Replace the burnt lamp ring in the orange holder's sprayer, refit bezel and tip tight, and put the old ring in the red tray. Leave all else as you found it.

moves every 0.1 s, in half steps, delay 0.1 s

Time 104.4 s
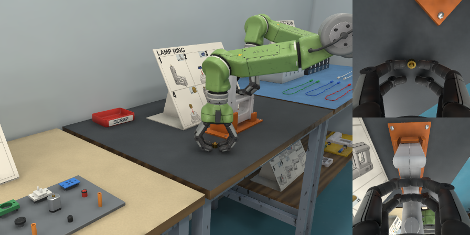C519 R557575535475593472575500433000t518494629i518505629m482506631r482494630e648529541 L531603478500600500600500495016t519517631i518485631m482484630r482515630e601516456

Lt500496500i500501500m500505500r500495500
Lt500501499m500505500r500495500
Lt500502499i500499499m500505500r500495500
Lm500505500r500495500
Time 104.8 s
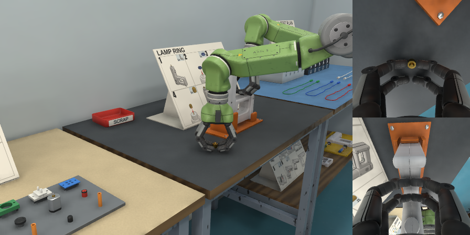C519 R557575535475593472575500434000t518494629i518505629m482506631r482494630e648529541 L531603478500600500600500495014t519516631i518486631m482490630r482510630e601516456

Lm500505500r500495500
Lt500497500i500503499m500502499r500498499
Lt500493498i500508497m500506496r500494496
Lt500494500i500504500m500503499r500498499
Lt500497499i500502499m500504498r500496498
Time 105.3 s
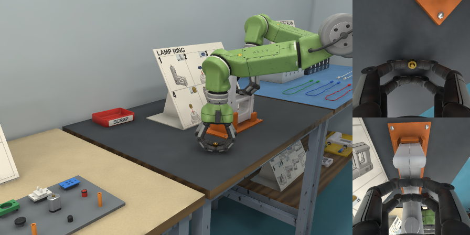C519 R557575535475593472575500433000t518494629i518505629m482506631r482494630e648529541 L531603478500600500600500495013t519516630i518487630m482493630r482506630e601516456

Lt500495497i500507496m500508496r500492496
L502492500t500492495i500512492m500512492r500488492
L502484500m500512492r500488492
L502478500t500492496i500513493m500513492r500487492
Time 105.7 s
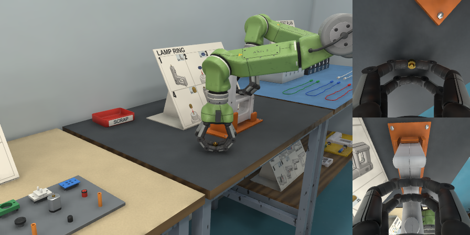C519 R557575535475593472575500434000t518494629i518505629m482506631r482494630e648529541 L531602478500600500600500495011t519514630i518487630m482494630r482506630e601516456

L502476500t500494497i500509496m500510495r500490495
L502470500t499496499i500506498m500506497r500493497
L500464500
L502476500
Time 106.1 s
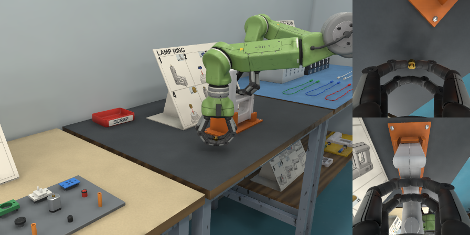C519 R557575535475593472575500434000t518494629i518505629m482506631r482494630e648529541 L531597478500600500600500495011t519514630i518487630m482494631r482505631e602515456

L502492500t500496498
L502498500498500500500
hold
hold
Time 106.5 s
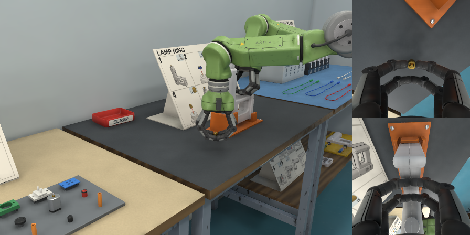C519 R557575535475593472575500434000t518494629i518505629m482506631r482494630e648529541 L531594478500600500600500495011t518514631i518487630m482494631r482506631e603514456

L512472503500486500500
L523440509500470500500
L535412514500458500500i500507497m500507496
L541396519500450500500t500495497i500508496m500508495r500492495e534478500
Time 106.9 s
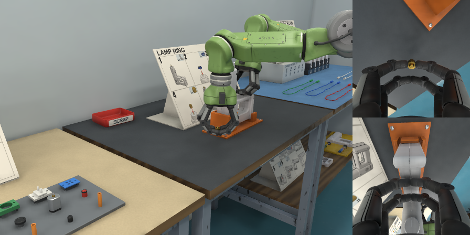C519 R557575535475593472575500433000t518494629i518505629m482506631r482494630e649529541 L533588479500600499600500506011t518514631i518487630m482494631r482505631e606514455

L544388525500446498500t500494496i500510495m500510494r500490494
L544386531500444498500t500493496i500511495m500511494r500489494
L544390537500444498500t500492496i500512494m500512493r500488493
L543392545500444498500t500492495i500513493m500513492r500487492
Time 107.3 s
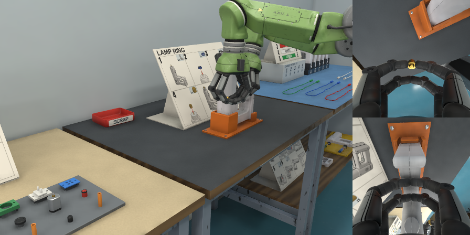C519 R557575535475593472575500434000t518494629i518505629m482506631r482494630e648528541 L542565484499600500590501543010t518514630i518487630m482494631r482505631e614507455

L542398559502444498500
L539408574502444496500e498448530
Re500502500 L534430590500446496500e489456543
Re500504500 L524452599500450498500e483456549
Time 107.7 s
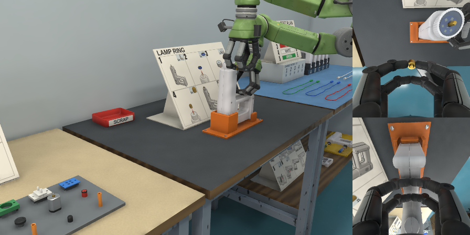C519 R557575535475593472575500434000t518494629i518504629m482506631r482494630e648528541 L550544497499600500565500576010t518513630i518487630m482494631r482505631e617496459

L515472585500460500500e485466543
L510486559500470500500
L506496532502484500500
L503498510502494500500
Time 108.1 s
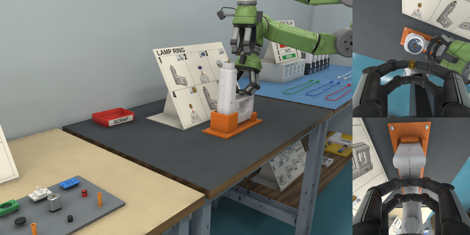C519 R557575535475593472575500433000t518494629i518505629m482506631r482494630e648528541 L554537514500600499540501592010t518514630i518487630m482494631r482505631e614488468

hold
hold
hold
hold
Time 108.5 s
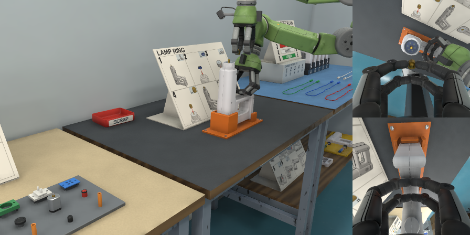C519 R557575535475593472575500433000t518494629i518505629m482506631r482494630e648528541 L554537516500600500537500593010t518514630i518487630m482494631r482505631e614488469

L502500498
L502500496
hold
Li499513493
Li499513493
Li499513493
L494500502i499513493
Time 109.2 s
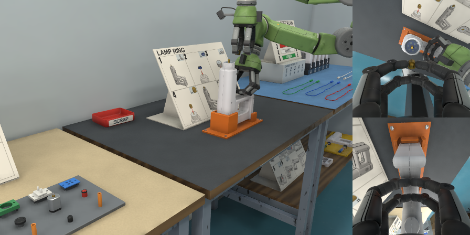C519 R557575535475593472575500433000t518494629i518505629m482506631r482494630e648528541 L554537515500600500537500593010t518514630i518487630m482494631r482505631e614488469

L479506509i498513493
L471512512i498513493
L475516510i498513493
L484514507i498513493
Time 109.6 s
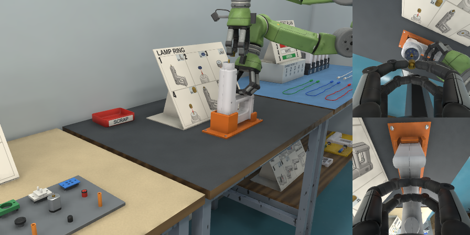C519 R557575535475593472575500433000t518494629i518505629m482506631r482494630e648528541 L549539517500600499537500593010t518514630i518487630m482494631r482505631e610488471

L494508502i498513493
L500502500i498513493
L502502498i498513493
L502504498i498513493
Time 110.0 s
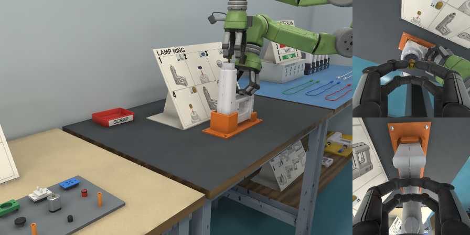C519 R557575535475593472575500433000t518494629i518505629m482506631r482494630e649528541 L548541518500600500537500593010t518514630i518487630m482494631r482505631e609488472

L502506498i498513493
L502506498i498513493
L502504500i498513493
L502502500i498513493
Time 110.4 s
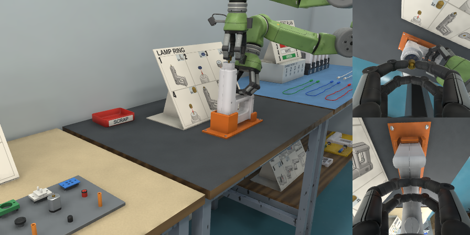C519 R557575535475593472575500433000t518494629i518505629m482506631r482494630e649528541 L548542518500600500537500593010t518514630i518487630m482494631r482505631e609489472

Li498513493
Li498513493
Li498513493
Li498513493
L502500500i498513493
L504502500i498513493
L504502500i498513493
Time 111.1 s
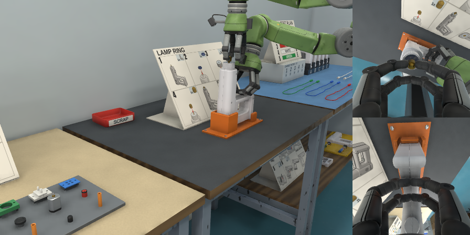C519 R557575535475593472575500433000t518494629i518505629m482506631r482494630e649528541 L548543518500600500537500593010t518513630i518487630m482494631r482505631e609489472

Li497513493
L502502496500526500500i497513493
L497502490500572500500i497513493
Re498502500 L493502488500606500500i497513493e490524499
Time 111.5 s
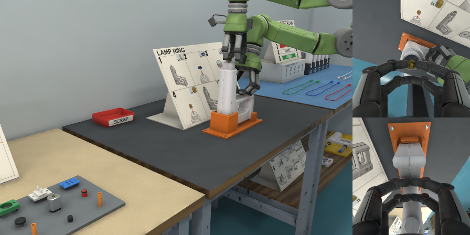C519 R557575535475593472575500433000t518494629i518505629m482506631r482494630e649528541 L548543518500600500543500590010t518513630i518487630m482494631r482505631e609490472

Re500500500 L489502489500618498500i497513493e486526501
Re500498500 L485502491500618498500i497513493e482522503
Re500496500 L484502495500618500500i497513493e482520505
Re500496500 L484502497500616500500i497513493e482518507
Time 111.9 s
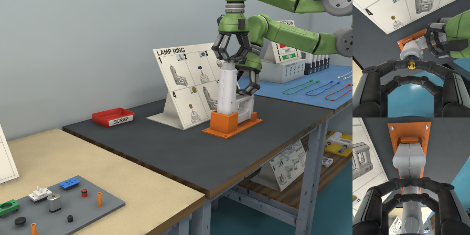C519 R557575535475593472575500433000t518494629i518505629m482506631r482494630e649528541 L545543515500600500595500530010t518514630i518487630m482494631r482505631e607495471

L484502501500616500500i497513493
L484502505500618500500i497513493
L486500507498616500500i497513493
L489500511498616500500i497513493
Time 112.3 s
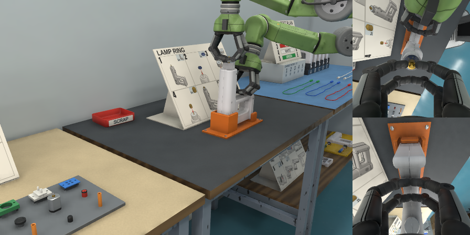C519 R557575535475593472575500433000t518494629i518505629m482506631r482494630e649527541 L541543516500600500584500446010t518514630i518487630m482494631r482505631e603498473

L491502513500616500500i497513493
L495502514502616500500i497513493
L499500514500616500500i497512494
L503502516500616502500i497512494
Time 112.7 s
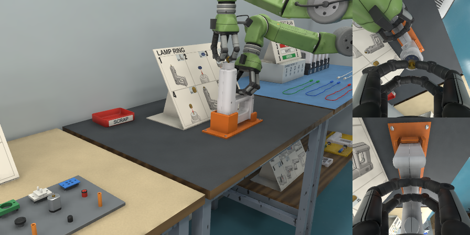C519 R557575535475593472575500433000t518494629i518504629m482506631r482494630e649527541 L539543519501600500513500401010t518514630i518487630m482494631r482505631e600499476

L507500516500616502500i497512493
L511502513500616500500i497513493
L513502511500616500500i497513493
L516502507500616500500i496512494
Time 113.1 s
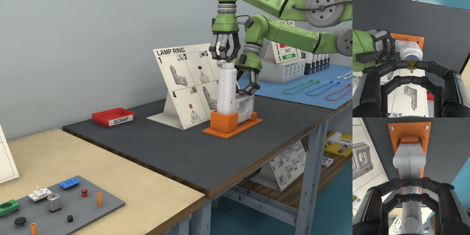C519 R557575535475593472575500434000t518494629i518504629m482506631r482494630e649527541 L540543523500600500433500426010t518514630i518487630m482494631r482505631e600502478

L518502505500616500500i496512494e510506501
Re502496500 L520502503500616500500i496512494e512498497
Re498516500 L520502499500616500500i496513493e516494493
L520502495500616500500i496513493e513500491
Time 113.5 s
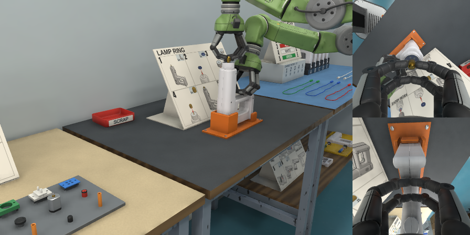C519 R557575535475593472575500434000t518494629i518505629m482506631r482494630e649526541 L544543524500600500400500503010t518514630i518487630m482494631r482505631e602503479

Re498508500 L519502491500618500500i496512494e513500489
L515500489500618498500i496512494e511504489
L513500487500616498500i496512494
L509500489500590500500i496512494
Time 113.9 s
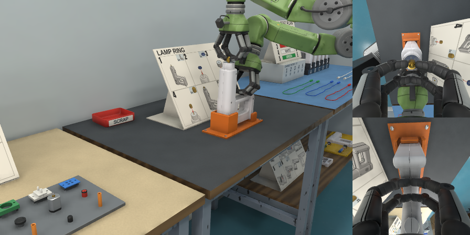C519 R557575535475593472575500433000t518494629i518505629m482506631r482494630e648529541 L547543522500600500437500578010t518514630i518487630m482494631r482505631e605503476

L506502494502546500500t501492496i496513493
Li496513493
Li496512493
Li496512494
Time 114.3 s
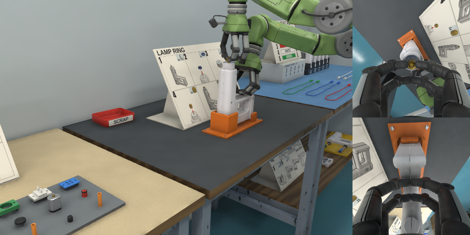C519 R557575535475593472575500433000t518494629i518505629m482506631r482494630e648529541 L548543521500600500475500597010t519514630i518487630m482494631r482505631e606505475

Lt500496498i498507497m500507496r500493496
Lt499500500i500501500m500501500r500499500
L504500500500500500500t500501500i500499500m500499500r500501500
Lt500502500i500498500m500498500r500502500
Lt500502500i500498500m500498500r500502500
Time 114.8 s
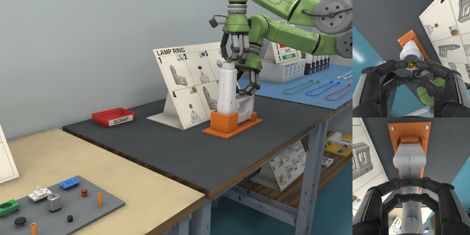C519 R557575535475593472575500433000t518494629i518505629m482506631r482494630e648529541 L548543521500600500475500597013t519515630i518486630m482493631r482507631e606505475

L502500500t500503500i500498500m500497500r500503500
L500498504500474500500t500507500i500493500m500489499r500511499
L497496508500428500500t500505500r500511499
L493496512500396500500t500501500i500496500
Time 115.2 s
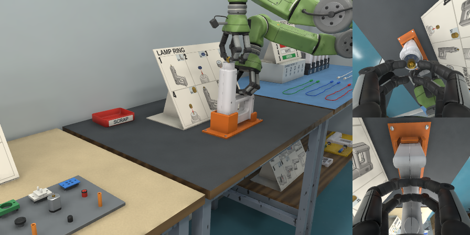C519 R557575535475593472575500433000t518494629i518505629m482506631r482494630e648529541 L548543521500600500461500592022t519520631i518482630m482487631r482512631e606505476

L489496513500388500500i500500501m500496500
L487496509500386500500i500502500
L486498505500386500500
L484500501500388502500i500501500
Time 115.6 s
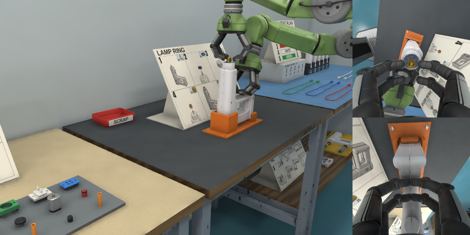C519 R557575535475593472575500433000t518494629i518505629m482506631r482494630e648529541 L545543524501600500405501532023t519520631i518480631m482481630r482519630e604499477

L484498497500386502500
L486498495500386500500e490482499
L487498491500388500500
L487500489500386500500
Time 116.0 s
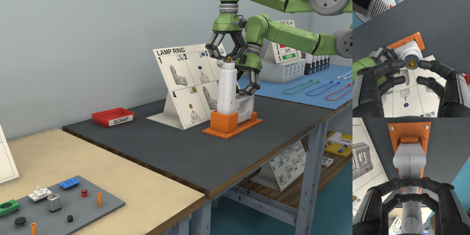C519 R557575535475593472575500433000t518494629i518505629m482506631r482494630e648529541 L542543523500600500413500451023t519520631i518481631m482481630r482519630e602494477

L489498487500386502500
L493498482500388502500
L499498482500388500500
L501498482500386500500
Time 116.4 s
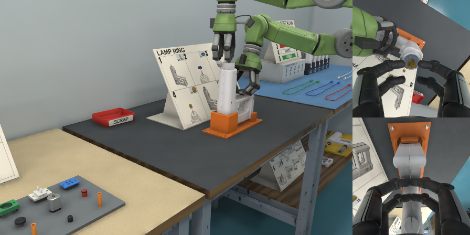C519 R557575535475593472575500433000t518494629i518505629m482506631r482494630e648529541 L539543520500600500479500402023t519520631i518481631m482481630r482519630e602490476

L505500482500386500500e505494488
L507500482500388500500e507506488
L511498483500386500500e509510489
L513498487500386500500e511506489
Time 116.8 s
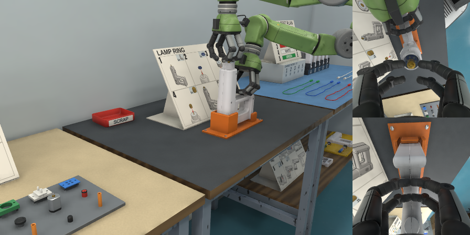C519 R557575535475593472575500433000t518494629i518505629m482506631r482494630e648529541 L540543517500600500559500420023t519520631i518481631m482481630r482519630e603488473

L515500491500386500500e511506491
Re500502500 L518500493500388500500e512500493
L520502497500386500500e512502495
L516500499500412500500e508504497
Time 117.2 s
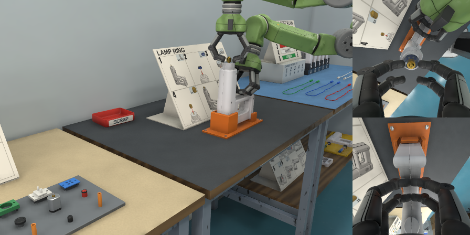C519 R557575535475593472575500433000t518494629i518505629m482506631r482494630e648529541 L543543515500600500600500491023t519520631i518481631m482481630r482519630e606489471

L508500499500456500500
hold
hold
hold
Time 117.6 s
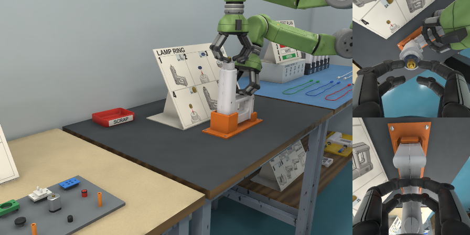C519 R557575535475593472575500433000t518494629i518505629m482506631r482494630e648529541 L545543515500600500598500522023t519520631i518481631m482481630r482519630e607490471

Lt500495500i500505500m500505500r500495500
hold
Li500505500r500495500
Lt499497500i500505500m500505500r500495500
Lt499497500i500501500m500505500r500495500
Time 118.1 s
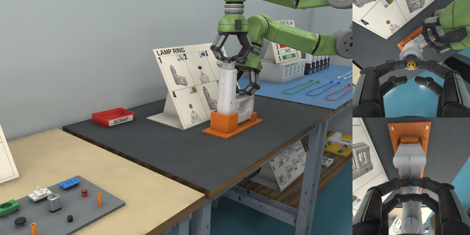C519 R557575535475593472575500433000t518494629i518505629m482506631r482494630e648529541 L545543515500600500598500521014t519515631i518485631m482485630r482515630e607490471

Lt500502500i500500499m500505500r500495500
Lm500505500r500495500
Lm500505500r500495500
Lm500505500r500495500
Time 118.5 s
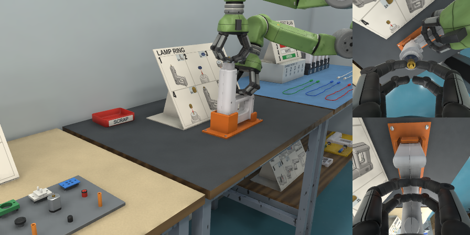C519 R557575535475593472575500433000t518494629i518505629m482506631r482494630e648529541 L545543515500600500598500521015t519516631i518485631m482490630r482509631e607490471

Lt500497499i500503499m500502499r500498499
Lt500492497i500509496m500507495r500493495
Lt500489494i500515491m500513490r500487490
L498498498500526500500t500490494i500516491m500514490r500486490
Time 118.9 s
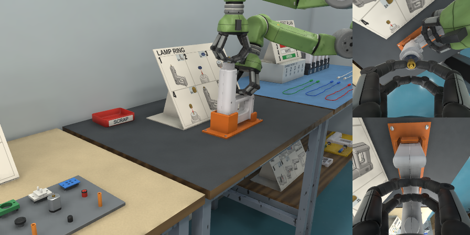C519 R557575535475593472575500433000t518494629i518505629m482506631r482494630e648529541 L545543515500600500598500521013t519514630i518486630m482493630r482506630e607490471

L490498497500570500500t500489495i500517491m500515491r500485491
L486498499500602500500
L484498503500612500500
L486498507500614500500t499490494i500517490r500485490
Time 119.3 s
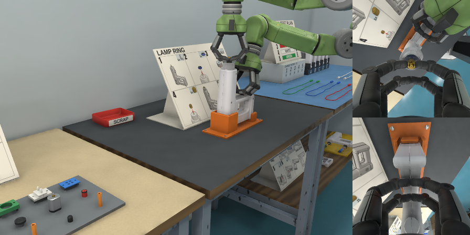C519 R557575535475593472575500433000t518494629i518505629m482506631r482494630e648529541 L543543515500600500597500477010t519513630i518486630m482494630r482506630e606491472

Re500498500 L489500509502614500500e483520511
Re500496500 L491500511500614500500e485522513
L493498512500614500500
L497498514500614500500
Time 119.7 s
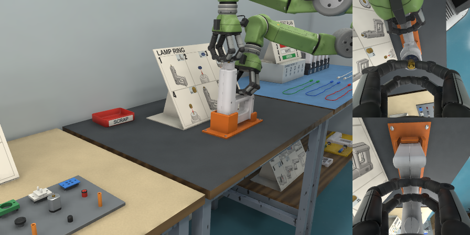C519 R557575535475593472575500433000t518494629i518505629m482506631r482494630e648529541 L540543517500600500547500412010t518513630i518486631m482494630r482506630e602495474

L501498516500612500500
L505498516500614500500
L509498513502614500500
L511498513502614500500
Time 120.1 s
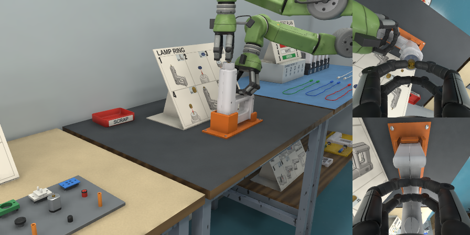C519 R557575535475593472575500433000t518494629i518505629m482506631r482494630e649529541 L540543521500600499465500406010t518513630i518486631m482494630r482506630e601497477

L515498511500612500500
Re500498500 L516498507500612500500e503524508
L518498505500614500500
L518498501500614500500
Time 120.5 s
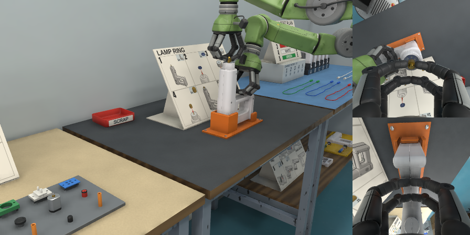C519 R557575535475593472575500433000t518494629i518505629m482506631r482494630e649528541 L542543524500600500407500464010t518513630i518486631m482494630r482506630e601501478

L520498497500614500500e510504495
Re498506500 L520498493500612500500e513492491
L517498489500612500500e511494489
L515498487500614500500e507502490
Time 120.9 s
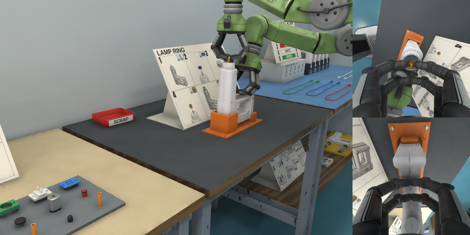C519 R557575535475593472575500433000t518494629i518505629m482506631r482494630e649528541 L546543523500600500411500546010t518513630i518487631m482494630r482506630e604503477

L511498485500614500500e507508492
L507498488500588500500
L504498494500544500500
L502498498
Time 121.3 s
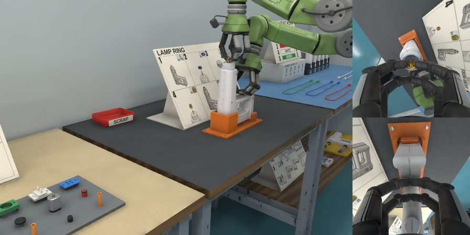C519 R557575535475593472575500433000t518494629i518505629m482506631r482494630e649529541 L548543521500600500469500595010t518513630i518487631m482494630r482506630e606504475

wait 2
Li499517490
Lt501492495i499513493m500511493r500489493
Lt500497499i500505498m500504498r500496498
Lt500501500i500499500m500499500r500501500
Lt500502500
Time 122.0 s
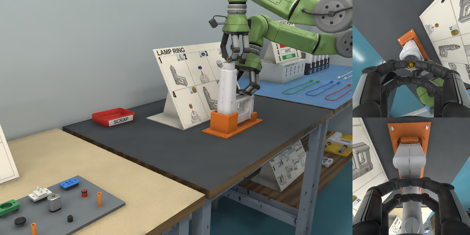C519 R557575535475593472575500433000t518494629i518504629m482506631r482494630e649529541 L548543521500600500474500597012t518513631i518486631m482494630r482506630e606504475

L502498498500502500500t500502500i500498500m500498500r500502500
Lt500502500i500498500m500498500r500502500
L502500500500492500500t500505500i500495500m500493500r500507500
L498498506500452500500t500506499i500494499m500489500r500511500
L495498510500410500500t500503499i500497499
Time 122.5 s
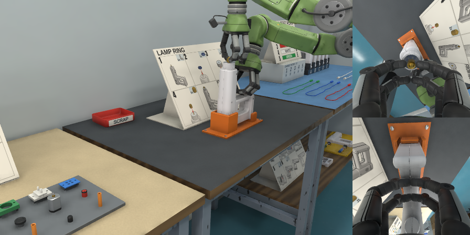C519 R557575535475593472575500433000t518494629i518504629m482506631r482494630e649529541 L548543521500600500473500596018t518517631i518483631m482491630r482509630e606504475

L491498513500388500500i500500499
L489498511500386502500t500499500
L486498507500388502500
L486498503500388500500i500501500
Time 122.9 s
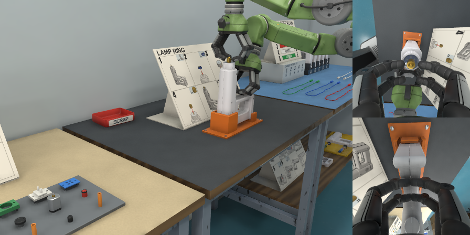C519 R557575535475593472575500433000t518494629i518505629m482506631r482494630e648529541 L546543523500600500414500552024t518520630i518480630m482481630r482518630e604499477

L486498499500386500500
L484498497500386500500
L486498493500386502500e490484499
L487498489500386502500
